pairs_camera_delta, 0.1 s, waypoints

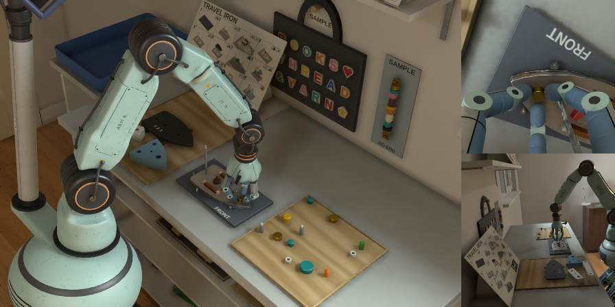R 29 118 1814, -6 74 67, -66 -53 53, 18, tips 0 -17 146, 15 8 146, -15 8 147. Base. Camera 1261, 0 -78 -62

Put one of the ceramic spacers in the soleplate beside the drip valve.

position x=+0 y=-1 z=-1 grip=+3 thumb thumb_x=+0 thumb_y=-2 thumb_z=+1 index index_x=+2 index_y=+1 index_z=+1 middle middle_x=-1 middle_y=+0 middle_z=+0 | base forward=+0 left=+0 turn_left=+0.0
